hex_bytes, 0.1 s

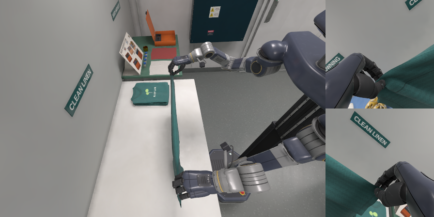R 37 588 749, -42 91 0, -91 -42 0, 0, tips 16 45 122, 20 59 126, 3 58 125, -13 52 121, -27 53 110. L 38 589 120, -42 91 0, 91 42 0, 0, tips 16 -45 122, 19 -60 126, 5 -59 125, -13 -53 122, -27 -56 110. Base. Camera 1030, -4 78 62, 100 5 0

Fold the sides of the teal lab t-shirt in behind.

80383687682A8007FDFFF8008008008008008008008008008008008008008008007FD7D18767CD7FE805FFF800800800800800800800800800800800800800800800800800800
